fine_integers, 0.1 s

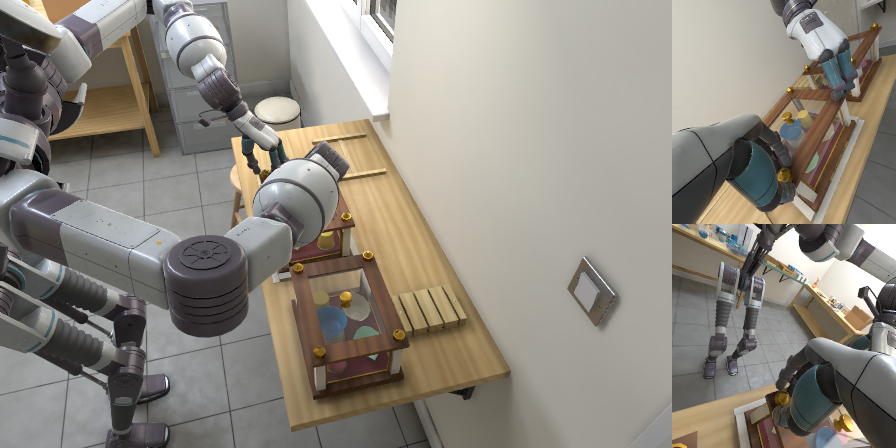R 584 -119 170, 1 1 -100, -71 71 0, 24, tips 21 35 153, 34 80 154, 9 80 154. L 578 112 171, -1 -1 -100, -86 51 0, 24, tips 21 -35 153, 34 -80 154, 9 -80 154. Base. Camera 473 -1040 1067, 19 69 -70, 97 -25 1
58444,-11937,16984,-11945,28893,40,2447,2104,3526,15298,3409,8015,15419,912,8012,15427,57774,11224,17095,15468,-27199,28,2435,2133,-3534,15307,3369,-8019,15400,863,-7997,15413,0,0,0

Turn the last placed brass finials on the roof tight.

58454,-11870,16922,-16894,26386,-8,2426,2088,3471,15296,3405,7946,15413,912,7999,15422,57889,11183,17004,20311,-23924,-6,2398,2143,-3518,15307,3368,-7981,15397,861,-7938,15409,21,-3,-2
